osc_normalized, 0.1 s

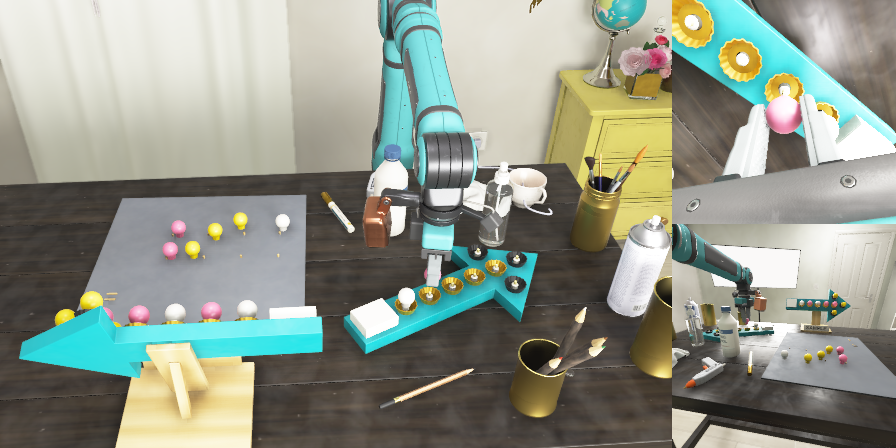R 690 239 88, 0 0 -100, 98 18 0, 27. Camera 1551 369 834, -75 -27 -60, -33 94 0

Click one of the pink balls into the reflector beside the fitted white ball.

[0.000, 0.000, -0.013, 0.000, 0.000, 0.000, 0.62]
